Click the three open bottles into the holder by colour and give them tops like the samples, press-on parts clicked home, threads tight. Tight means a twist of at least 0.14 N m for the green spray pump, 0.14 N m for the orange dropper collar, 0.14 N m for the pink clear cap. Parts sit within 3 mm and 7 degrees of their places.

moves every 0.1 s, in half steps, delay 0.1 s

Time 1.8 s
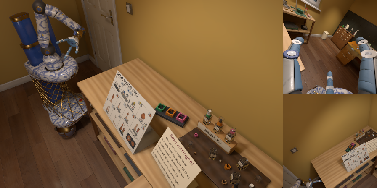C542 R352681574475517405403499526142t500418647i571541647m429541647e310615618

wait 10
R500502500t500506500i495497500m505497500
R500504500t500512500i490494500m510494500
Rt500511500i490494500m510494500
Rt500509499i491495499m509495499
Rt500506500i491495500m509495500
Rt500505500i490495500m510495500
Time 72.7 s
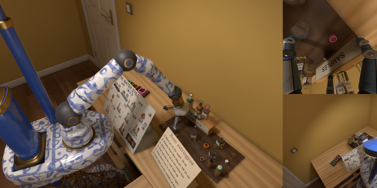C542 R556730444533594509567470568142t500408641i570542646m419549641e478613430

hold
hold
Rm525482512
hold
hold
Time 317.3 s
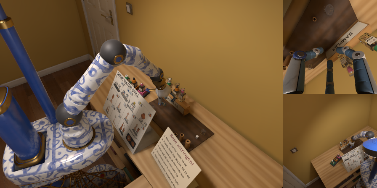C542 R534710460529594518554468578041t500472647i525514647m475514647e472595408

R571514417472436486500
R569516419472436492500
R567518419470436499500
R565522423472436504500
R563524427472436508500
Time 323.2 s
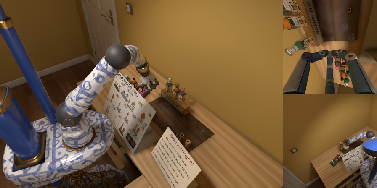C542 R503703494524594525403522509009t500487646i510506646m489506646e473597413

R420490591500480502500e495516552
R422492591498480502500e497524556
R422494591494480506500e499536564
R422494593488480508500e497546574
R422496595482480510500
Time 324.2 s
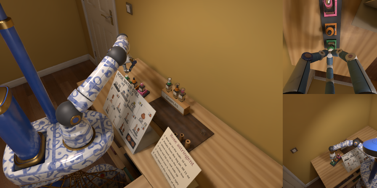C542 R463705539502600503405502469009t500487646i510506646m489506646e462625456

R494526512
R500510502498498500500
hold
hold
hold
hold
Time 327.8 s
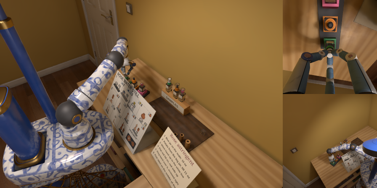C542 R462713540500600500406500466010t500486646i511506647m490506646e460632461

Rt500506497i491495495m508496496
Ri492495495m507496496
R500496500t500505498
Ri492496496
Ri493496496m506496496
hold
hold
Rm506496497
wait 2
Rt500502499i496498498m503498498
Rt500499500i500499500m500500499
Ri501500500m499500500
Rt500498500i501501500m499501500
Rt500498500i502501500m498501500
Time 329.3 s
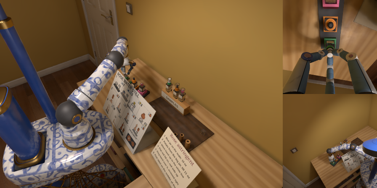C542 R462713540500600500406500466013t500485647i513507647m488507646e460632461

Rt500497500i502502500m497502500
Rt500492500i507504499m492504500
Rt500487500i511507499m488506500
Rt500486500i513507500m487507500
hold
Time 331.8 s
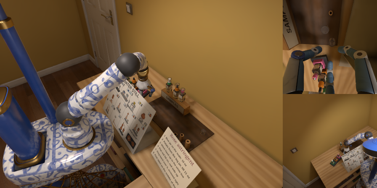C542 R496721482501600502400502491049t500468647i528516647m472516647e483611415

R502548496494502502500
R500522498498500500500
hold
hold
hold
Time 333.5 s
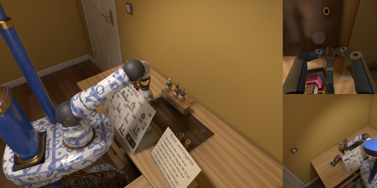C542 R496735481500600500400500491027t500480647i519511647m481511647e486619419

Rt500505500i496497500m504498500
Rt500501500i499499500m501500500
Rt500504498i494497497m506497497
Rt500508496i489494494m511493494
Rt500511494i486492492m514492492
Ri487492493
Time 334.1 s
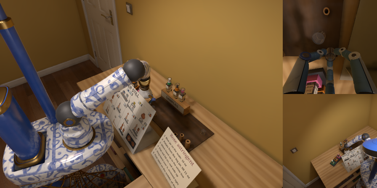C542 R496735481500600500400500491022t500483646i517510646m483510646e486619419

Rt500510495
Rm513493494
R500496500
R498472500504498498500e498484484
R498444504510494492500
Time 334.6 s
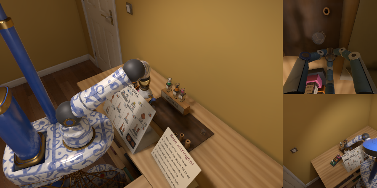C542 R496734481501600500400501491021t500483646i517510646m483509646e486618418

R496420522522486480500
R491410542529478469500
R485412564528472472500
R483422580516468480500
R484436594504466490500
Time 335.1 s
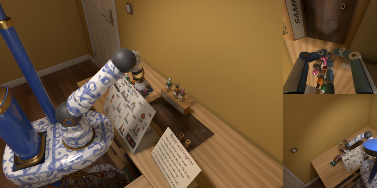C542 R494713492518596521406523476021t500483646i517510646m483509646e476601416

R486448600494464496500
R492464592476466510500
R493480578462470523500
R493508550464478525500
R494526524476486516500
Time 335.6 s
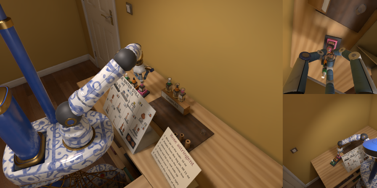C542 R491703514505600508416509447021t500483646i517510646m483509646e478617434

R498522506488494506500
R500510502
hold
hold
hold
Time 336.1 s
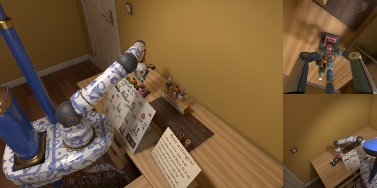C542 R491707516501600500418500443021t500483646i517510646m483509646e478622438

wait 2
R502514500
R504528502
R502532502
R500526500
R500522498
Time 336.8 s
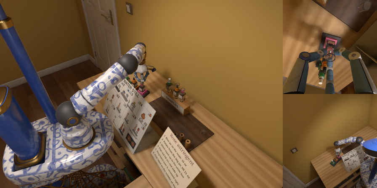C542 R491713516500600500418500443021t500483646i517510646m483509646e479625439

R502518500e506514500
Re506514500
hold
hold
hold
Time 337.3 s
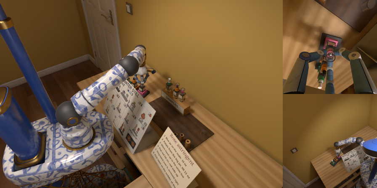C542 R491715516500600500418501443021t500483646i516510646m483510646e479627439

hold
Rt500509496i489492494m514494493
R502502498
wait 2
R502502498500548500500t500508497i490493495m513494494
R502504498500596500500m512495495
R502504498500618500500t500507497i491494496
R502504498500620500500m511494495
R502504498500622500500i491495496m510494495
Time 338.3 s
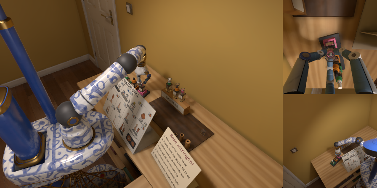C542 R491715516500600500401500514021t500483646i517509646m484511646e476623441

R500504498502622500500t500506497
R500504498502622500500m509494496e486486508
R500504498500622500500
R500504498500622500500
R500504498500622500500t500506498i490496496
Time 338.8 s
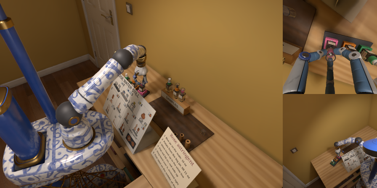C542 R491716516500600500466500594022t500483646i518509646m484510646e472619444

R500504498500622500500
R500504500500622500500
R500504500502622500500
R500504500502622500500i490497496m508494496e482490512
R500504500500622500500
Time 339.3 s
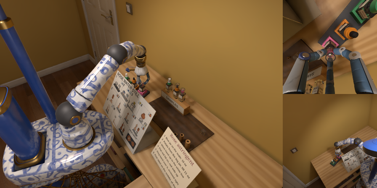C542 R491716515500600500567500574022t500483646i518509646m484510646e466615447

R500504500500622500500
R500504500500622500500
R502504500502622500500
R502504502502622500500
R502504502500622500500
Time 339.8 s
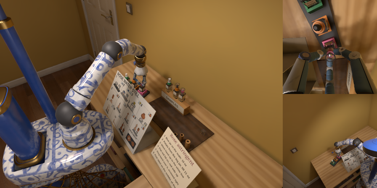C542 R491716516500600501597500476022t500482646i517509646m483509646e459613451

R502504502500624500500
R502504500500622500500
R502504500500622500500
R502506500500622500500e478504516
R502506500500622500500i491498497
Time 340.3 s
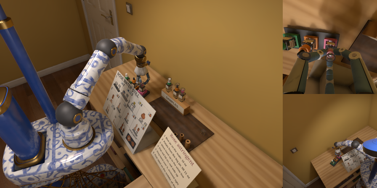C542 R491716516500600501523501403022t500482646i517509645m483509646e453613456

R502504500500614500500
R502504500500574500500
R500504500500530500500
hold
hold
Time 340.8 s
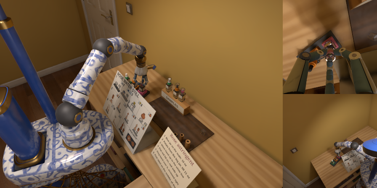C542 R491716516500600501470501405022t500483646i517510646m483509646e449613458

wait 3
Rt500503499i496498499m505497498
Rt500499500i499500500m501500500
Ri501500500m499500500
Rt500498500i501501500m499501500
Rt500498500i502501500m498501500
Rt500497500i503502500m498501500
Rt500494500i504502500m496503500
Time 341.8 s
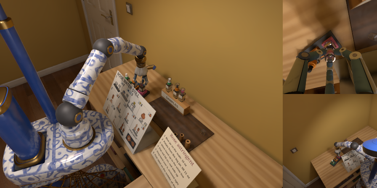C542 R491717516500600500470500405027t500480646i518511646m481510646e449614458

Rm497502500
hold
hold
R500498500
Rm500501500
R500496500500474500500i501500500
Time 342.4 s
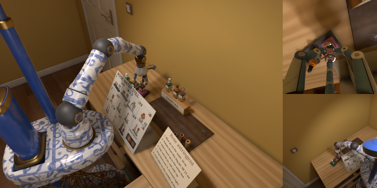C542 R491717516500600501470501405035t500474646i522513646m477513646e449614458

R500496498498428500500
R502494498498392500500
R500494498500378500500
R500496498500378500500
R500498498500378500500e530498479
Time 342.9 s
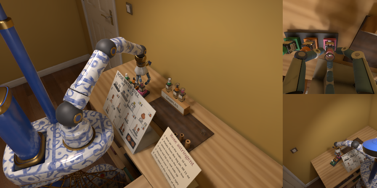C542 R491715516500600500554500416036t500474646i523513646m478513646e454613454

R502498500500378500500
R502498500500378500500
R500500500500378500500
R498500500500378500500
R500500498500378500500
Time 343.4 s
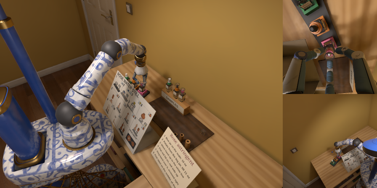C542 R491715516500600500599500511036t500474646i523513646m478513646e461613450

R500500498498378500500
R500500500498378500500e530514483
R500500500500378500500
R500500498500378500500
R500500498498378500500
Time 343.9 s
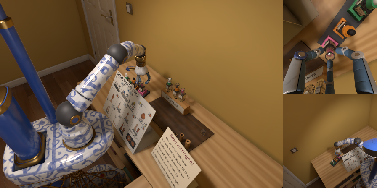C542 R491715515500600500535500594036t500474646i523513646m478513646e468616446

R500500502498378500500
R500500500500378500500
R500500500500380500500
R500500500498380500500e524522486
R500500500498378500500
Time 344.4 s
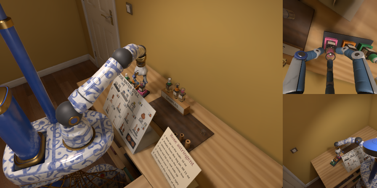C542 R491715516500600500433500574036t500474646i523513646m478513646e474620443

R500500500500378500500
R498500500500378500500
R500500500498378500500
R500500500498378500500
R500500500500378500500
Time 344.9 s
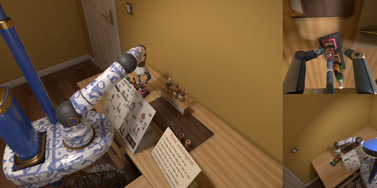C542 R491715516500600500403500474036t500474646i523513646m478513646e478625440

R500500498500404500500e516518490
R500500500500450500500
R500500500
hold
hold
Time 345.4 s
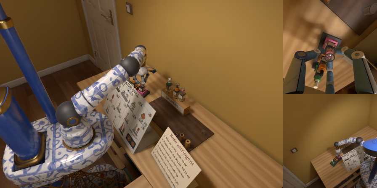C542 R491715516500600500424500435036t500474646i523513646m478513646e480627439

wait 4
Rt500504500i497498500m503498500
hold
Rt500504500m503498500
Rt500504500i497498500m504498500
Rt500504500i497498500m504498500
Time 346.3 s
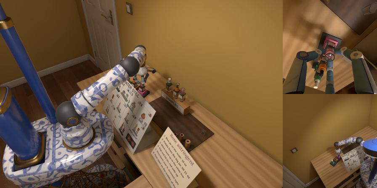C542 R491715516500600500424500435029t500478646i520511646m480512646e480627439

Rt500504500m504498500
Rt500499500i497498501m499500500
Rt500499500i497498501m499500500
Ri496498501
Rt500503499i497499499m504497499
Rt500507498i494497496m508495497
Rt500505499i496498497m506496498
R500500500500526500500t500505498i495497497m506496497
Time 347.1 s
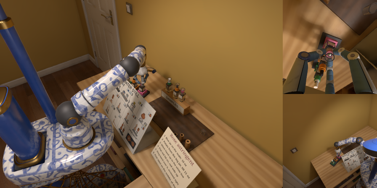C542 R491715516500600500424500435023t500481647i516509647m482510647e480627439

R500502498500574500500t500505498i493497497m507496497
R500502498500608500500t500506497m508495496
R500504500500620500500i492497496
R500504500502622500500t500507497i491496496m509494496
R502502500502624500500t500508497i490495495m510493495
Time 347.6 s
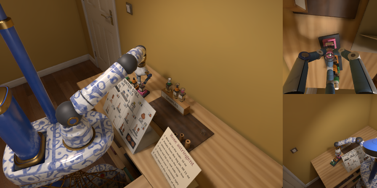C542 R491716516500600500400500507022t500481646i516509646m483511646e476623441

R500502500500622500500e486488510
R500502500500622500500i489495495
R502502500500622500500
R502502500500622500500
R502502500500622500500i490496496
